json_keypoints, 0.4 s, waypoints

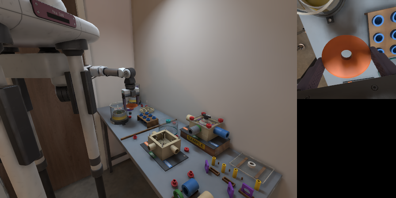R 490 -245 166, 0 0 -100, 67 -74 0, 87. Base. Camera -359 -486 491, 94 13 -31, 13 -99 -2
{"arm": {"points": [490.0, -244.7, 285.5, 454.3, -205.2, 165.5, 526.2, -284.0, 165.6]}, "base": [0.0, 0.0, 0.000]}

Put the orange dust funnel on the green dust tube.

{"arm": {"points": [571.6, -122.0, 303.2, 539.1, -82.6, 183.0, 605.5, -161.0, 183.3]}}
